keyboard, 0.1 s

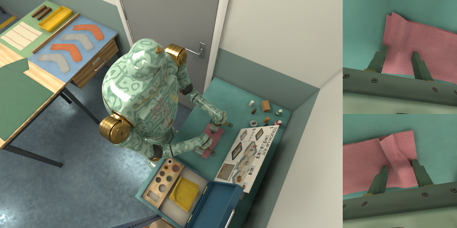R 129 1268 345, 2 100 3, -54 3 -84, 50. L 229 1268 491, 1 100 1, -55 1 -84, 50. Base. Camera 1288, -5 90 44, 100 6 0

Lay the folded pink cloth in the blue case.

R> f2 L> f2
